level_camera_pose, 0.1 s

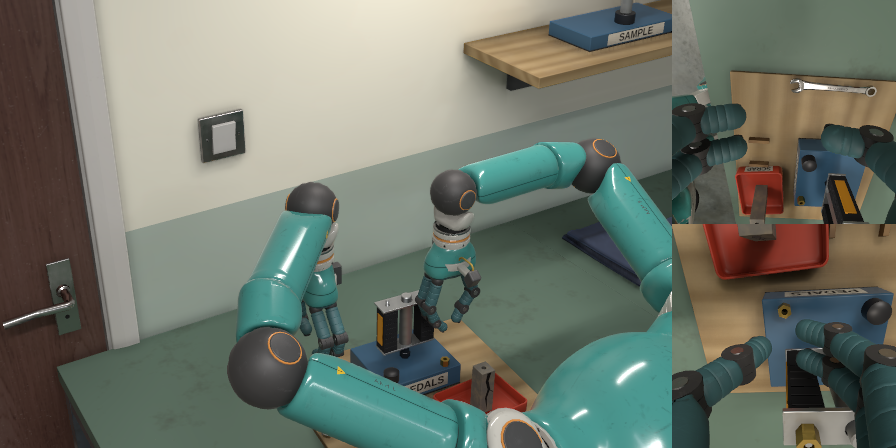R 174 942 1361, 0 100 0, -89 0 -45, 16, tips 0 -17 145, 12 16 147, -12 16 147. L -43 880 1201, -1 100 0, -44 0 90, 46, tips 0 32 129, 12 -31 131, -12 -31 131. Base. Camera 1962, -1 49 87, 100 1 0
R543735590500600500411500455016t500500500i500500500m500500500 L489720550499600500456500590046t500500500i500500500m500500500 B500500500

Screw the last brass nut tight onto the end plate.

R544746590500600499410500455016 Lt500500501
